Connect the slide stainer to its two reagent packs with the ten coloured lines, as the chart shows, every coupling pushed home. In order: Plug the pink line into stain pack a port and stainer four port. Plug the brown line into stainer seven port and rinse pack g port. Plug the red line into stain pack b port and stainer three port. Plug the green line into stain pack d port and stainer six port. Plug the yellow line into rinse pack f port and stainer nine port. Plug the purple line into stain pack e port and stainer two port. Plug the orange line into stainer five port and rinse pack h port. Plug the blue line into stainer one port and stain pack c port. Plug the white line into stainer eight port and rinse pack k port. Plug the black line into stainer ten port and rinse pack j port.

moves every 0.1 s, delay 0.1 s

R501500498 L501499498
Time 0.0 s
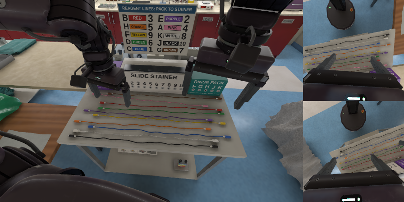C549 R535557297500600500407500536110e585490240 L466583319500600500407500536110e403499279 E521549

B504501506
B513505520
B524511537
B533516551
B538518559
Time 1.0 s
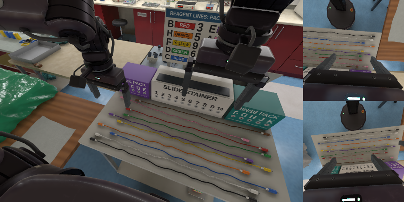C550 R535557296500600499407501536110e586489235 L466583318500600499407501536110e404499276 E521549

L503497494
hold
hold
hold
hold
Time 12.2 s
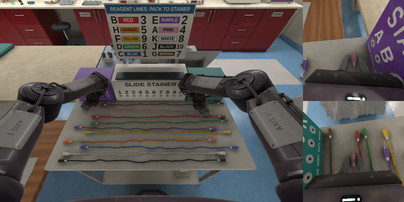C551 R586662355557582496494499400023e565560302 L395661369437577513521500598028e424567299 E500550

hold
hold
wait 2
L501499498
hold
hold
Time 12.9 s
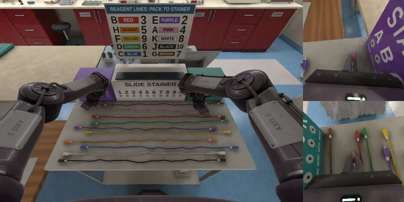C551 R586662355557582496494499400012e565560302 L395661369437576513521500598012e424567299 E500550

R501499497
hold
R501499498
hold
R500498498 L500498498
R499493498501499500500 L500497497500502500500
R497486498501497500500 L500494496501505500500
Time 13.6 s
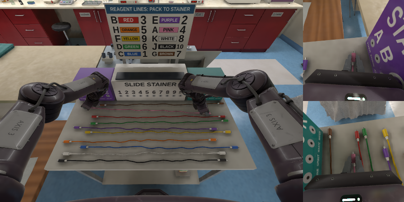C551 R586661355557582496494499400012e565559302 L395661369437576513521500598012e424567299 E500550

R490476500501493501500 L501489494501509500500
R479468502501488501500 L501486491500512500500
R464469506501483501500 L500484490500515499500e467481488
R452475509502480502500 L499483491500518499500e464482483
R446482508502480502500 L498486494500519500500e468486482
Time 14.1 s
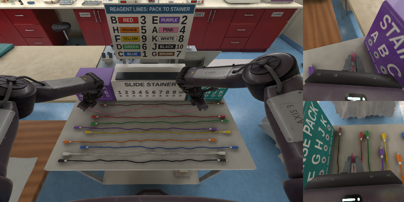C551 R576649357555583509513502401012e569547302 L396656366441576526540500592012e409557295 E500550

R445489505502481502500 L497491496500518500500e470492481
R449495504502479502500 L497493498500518500500e472495480
R453497504503475503500e495497500 L497492499500519500500e473496476
R452499503503473503500e500501500 L497492498500519500500e474499475
R448499502503473503500e499506501 L496491498500519500500e476500474
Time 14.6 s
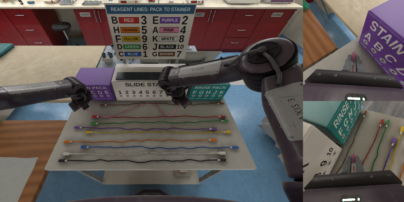C551 R550644361546584530548506412012e564540302 L395651365452577543567500574012e392551283 E500550

R443500501503473503500 L496492499500519500500e481499475
R440501501503473503500 L496494500500519500500e484500477
R438501501502473503500 L496495500500519500500e484502478
R439502501502474504500 L497496500501519499500
R439502500503474504500e489510501 L498496500501519499500
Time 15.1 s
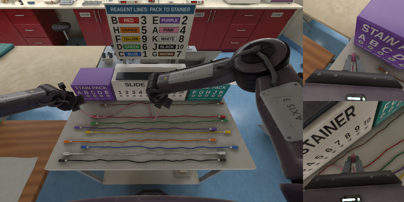C551 R515644363516583553587513453012e558540303 L392648365472577558590500543012e380551269 E500550

R441502500503475503500e488513501 L499497501500518500500e492505487
R452504505502478503500 L498500507500517501500
R464508510502482503500 L496505511500516500500
R481510515502489502500e492516501 L498506513500513500500
R495511516500495501500e498520501 L501506512500509500500
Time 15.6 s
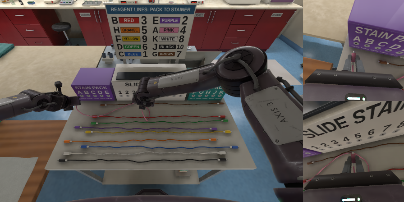C551 R487646366489581557598519492012e551545303 L390648368492577564599500513012e377553263 E500550

R502508512e499515501 L502504508500506500500
R504505507e497509500 L501502503500504500500
R502501502501500500500e497505500 L500499500
hold
hold
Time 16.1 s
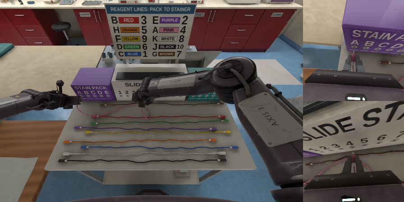C551 R484651372484581557598520499012e551551303 L390651373501577564600499499012e378554266 E500550

L501499499
hold
hold
R502499499
L502498499
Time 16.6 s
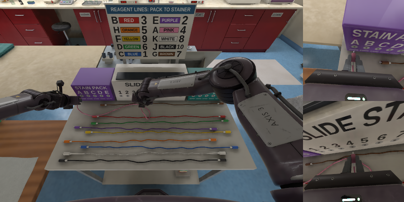C551 R484651372484580557598520499012e551551303 L390651373501577564600499499012e379554266 E500550

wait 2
L501499499
hold
L501499499
R501499499
hold
R501499499
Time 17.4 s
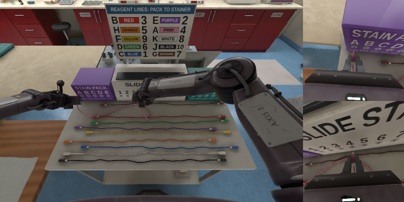C551 R484651372484580557598520499012e551551303 L390651373501577564600499499012e379554266 E500550

hold
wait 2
R501499505 L501498504
R500499511 L501498509
R500500511 L502499510
R501500508 L501499508
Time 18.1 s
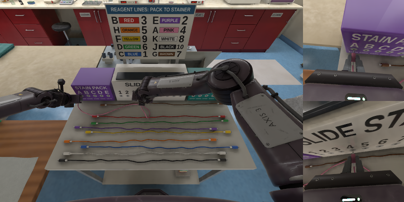C551 R484651376484581557598520499012e550552303 L390651376501577564600499499012e380554268 E500550

R502498508 L502497508
R502497510 L502496511
R502497514e496511499 L502496514
R503497517e497512499 L502496516
R503497516 L502496516
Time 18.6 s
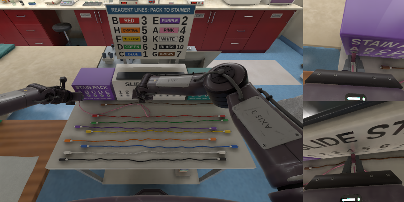C550 R484651380484582555598519500012e548555305 L390651380501578562600499499012e382555274 E500550

R502498513 L502497513
R502498505 L502497505
R501498500 L502497500
R501499497 L501498497
R501499496 L502498496
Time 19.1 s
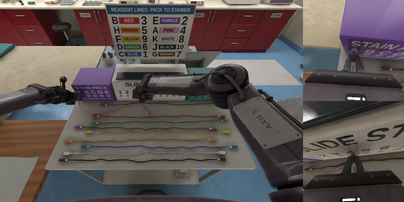C551 R484651379484581557598519500012e549556303 L390651380500577563600500500012e383555273 E500550

R502499496 L502498496
R502499496
hold
hold
R502499497500500500512 L502498498500500500512
R502499499 L502498500
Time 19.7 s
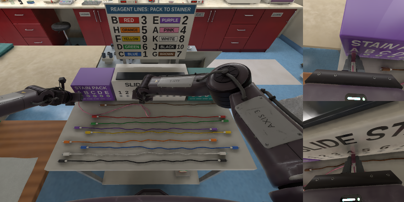C551 R484651378484580558598520499012e550555302 L390651378501577564600499500012e382555270 E500550

hold
hold
hold
hold
hold
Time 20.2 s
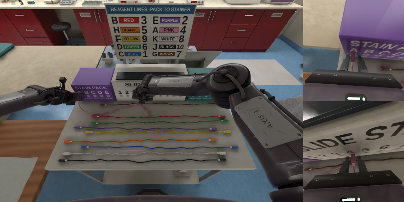C551 R484651379484580557598520499024e550555303 L390651379501577564600499500024e382555271 E500550

hold
hold
R501494495500501500504 L501495496500499500504
R503488491500502500510 L501491493500498500515
R514483486501505498500 L504486488500496501500
R528482483501509497500 L508483484500493501500
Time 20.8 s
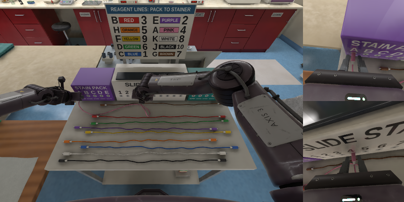C551 R485648376486580558598519497024e551553303 L390649377499577564600499502024e381554269 E500550

R544487485501513497500 L513486486500488500500
R558496488502515496500 L518493488500484500500
R564501491502516495500e523496498 L523498490500483500500e508498514
R565501492501517495500e520496499 L525499491500483500500
R563500491501517495500 L525499491500483500500
